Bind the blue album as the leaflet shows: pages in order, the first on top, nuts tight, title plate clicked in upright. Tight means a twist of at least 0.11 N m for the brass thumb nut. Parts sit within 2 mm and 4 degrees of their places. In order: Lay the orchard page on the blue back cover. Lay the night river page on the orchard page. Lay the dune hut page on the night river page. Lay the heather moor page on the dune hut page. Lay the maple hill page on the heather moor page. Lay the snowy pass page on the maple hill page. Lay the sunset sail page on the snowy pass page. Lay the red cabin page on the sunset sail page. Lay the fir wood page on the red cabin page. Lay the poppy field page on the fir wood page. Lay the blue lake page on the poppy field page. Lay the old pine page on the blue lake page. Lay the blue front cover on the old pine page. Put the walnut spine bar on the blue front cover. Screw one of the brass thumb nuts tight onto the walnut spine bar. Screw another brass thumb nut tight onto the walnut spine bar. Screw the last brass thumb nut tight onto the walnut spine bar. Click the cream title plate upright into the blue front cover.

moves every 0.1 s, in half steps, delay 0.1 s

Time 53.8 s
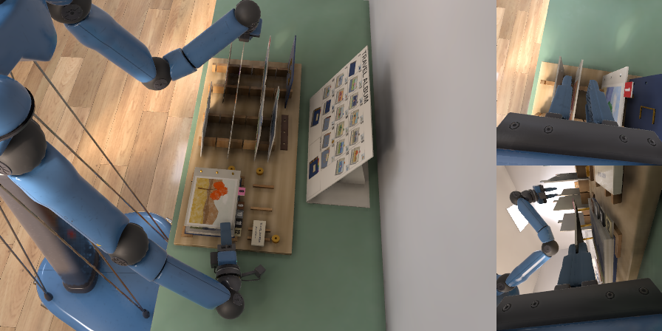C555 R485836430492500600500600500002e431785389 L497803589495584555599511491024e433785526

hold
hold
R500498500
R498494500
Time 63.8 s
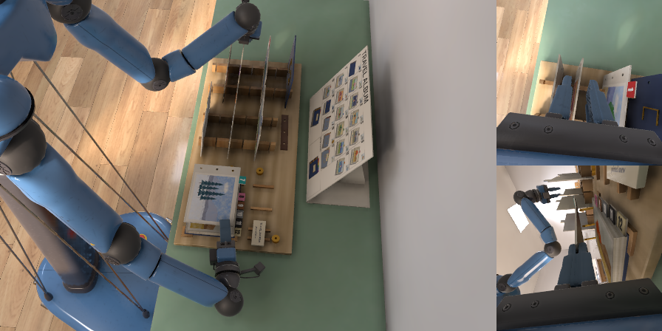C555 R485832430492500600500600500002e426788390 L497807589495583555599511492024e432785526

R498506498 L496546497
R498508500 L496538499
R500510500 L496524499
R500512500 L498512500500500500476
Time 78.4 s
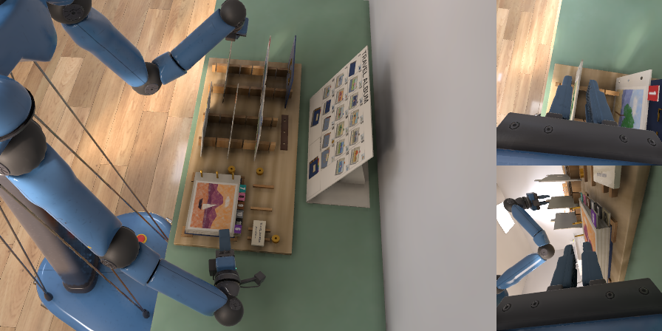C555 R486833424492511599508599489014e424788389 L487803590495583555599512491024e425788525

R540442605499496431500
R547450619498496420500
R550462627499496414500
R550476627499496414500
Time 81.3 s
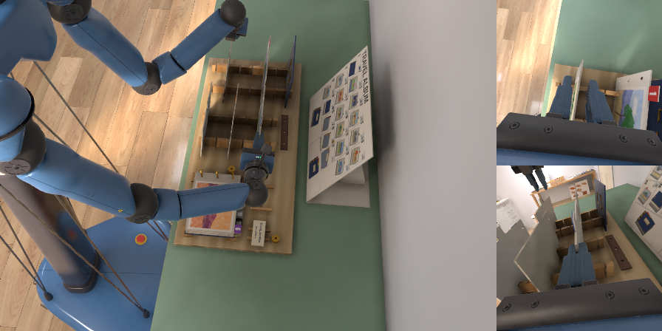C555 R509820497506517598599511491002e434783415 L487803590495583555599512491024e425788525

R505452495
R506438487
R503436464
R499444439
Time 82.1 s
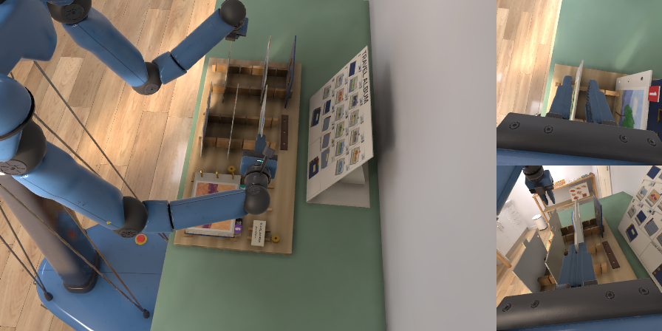C555 R510801478507518598599511491002e427788407 L487803590495583555599512491024e425788525

R487500374500500502500
R488500380501500506500
R486504390503498519500
R485508404504498535500
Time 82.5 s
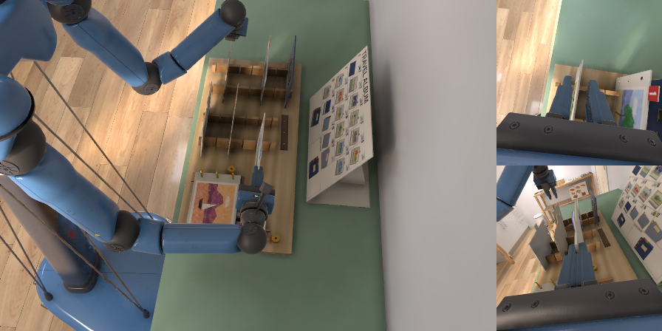C555 R508801450507518598599514491002e424789398 L487803590495583555599512491024e425788525

R485516428505500550500
R485524450507500560500
R479534472507500570500
R474544489506502576500
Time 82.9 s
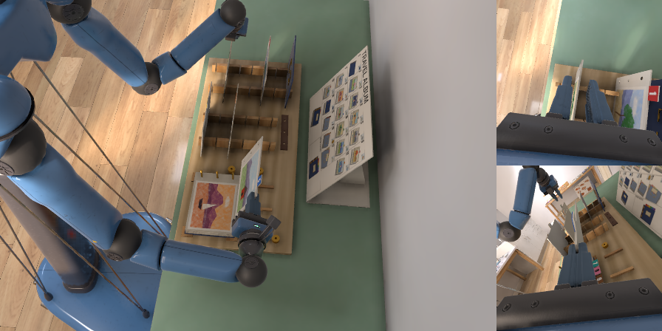C555 R504805433500515599588548492002e426788393 L487803590495583555599512491024e425788525

R466552496506502576500
R458558494506500576500
R450562495505500572500
R448560496505500564500
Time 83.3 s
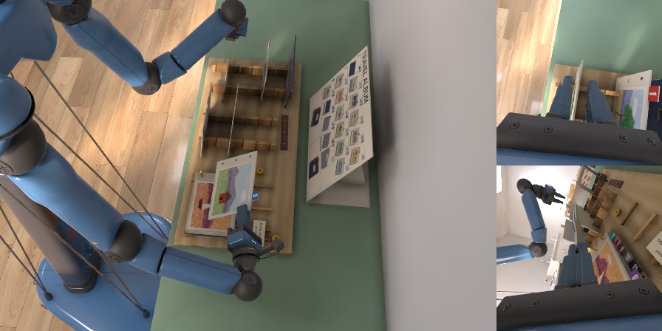C555 R497816431494509599545589495002e426788392 L487803590495583555599512491024e425788525

R452552497505500552500
R462544499505500542500
R476532500502500525500
R488522500500500510500
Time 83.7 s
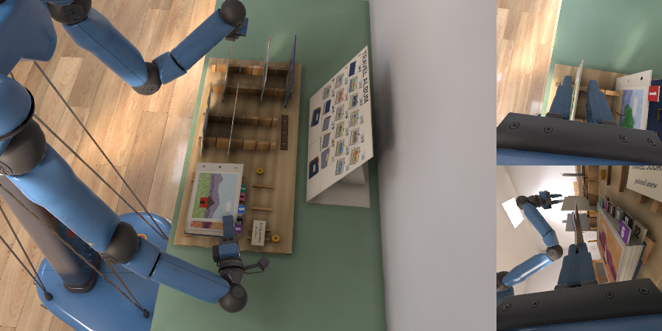C555 R486828430492502600505600499002e424789391 L487803590495583555599512491024e425788525

hold
R500504500
hold
hold
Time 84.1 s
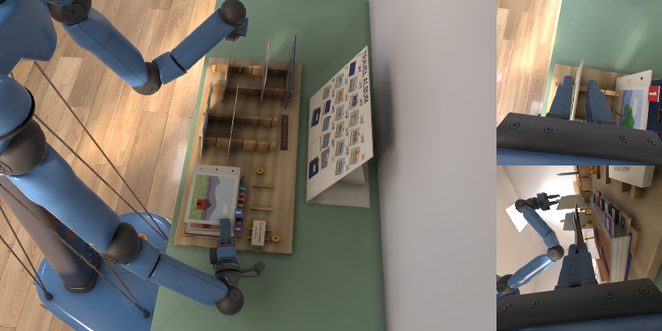C555 R485831430492501600500600499002e425788391 L487803590495583555599512491024e425788525

hold
L498510500
R500500498 L498522500
L496536499
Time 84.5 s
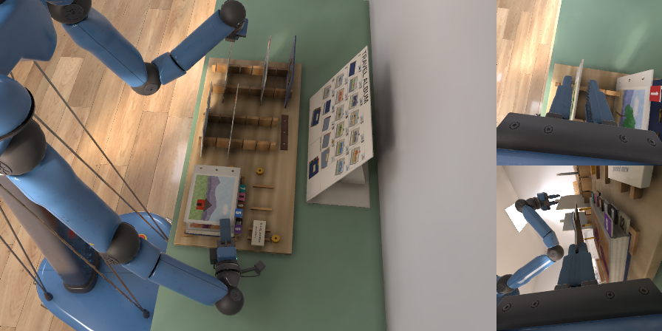C555 R485832430492501600500600499002e425788391 L486805590495583555599512491024e425789525

R500504498 L496544497
R498508500 L496544497
R498510500 L496540499
R500510500 L496526499
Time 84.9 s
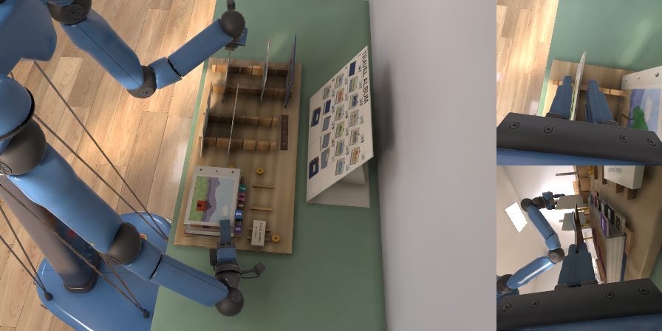C555 R485833430492501600500600499002e426788390 L486813590495583555599512492024e422790523

R500510500 L498512500500500500476
R500510500
R500508500
R500504500
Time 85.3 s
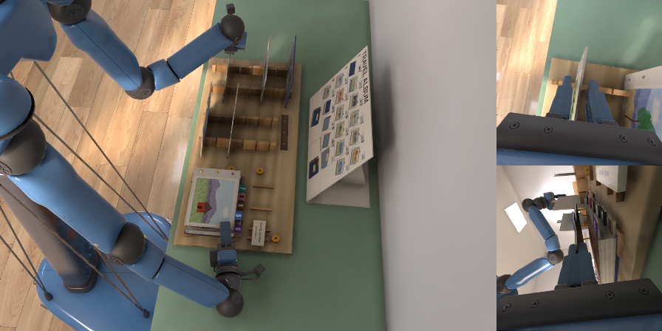C555 R485835430492501600500600499002e428787390 L485817590495583555599512492024e420791522

hold
hold
hold
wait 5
L498498500
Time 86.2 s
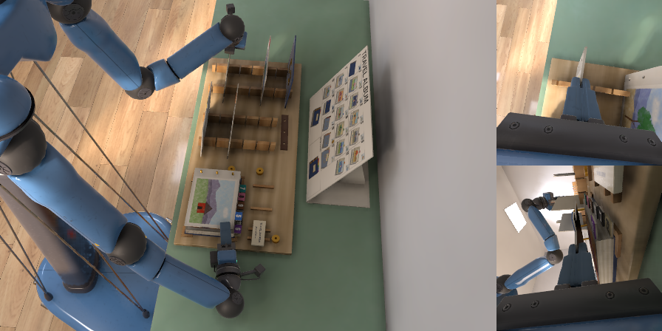C555 R485836430492501600500600499002e429786389 L485817590495583555599512491002e420791522

hold
hold
L500498500500500500500
L500496500
R500500500498500502500 L500488500
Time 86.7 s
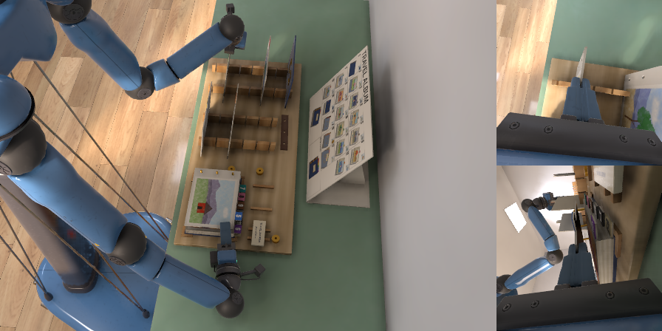C555 R485836430492501600500600499002e429786389 L485817590495583555599512491002e420791522

R500502500494500501500 L502476498
R498502500490500500500 L502456498501500496500
R498502502490500500512 L502440500499500492500
R498502502494500501500 L496426501497500485500
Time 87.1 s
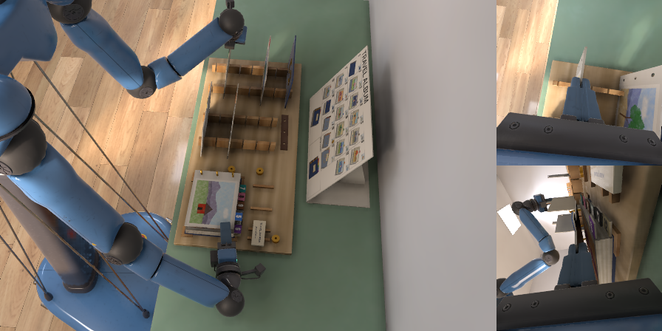C555 R485836430491507599500600493002e427787390 L486810589497583555599510491002e421790523

L492418501496498477500
R500500500 L487418502498500469500
R500500500500500500500 L484422501498500465500
L482426501496500465500
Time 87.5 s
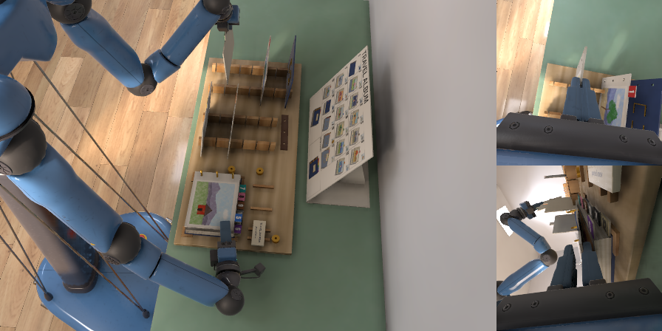C555 R485837430491509599499600491014e425788391 L484792590514584553599489491002e421790525

R498498498 L484430499496500465500
R498500489 L492440486498500467500
R498500477 L502452468497502471500
R498500465 L517468440498506479500
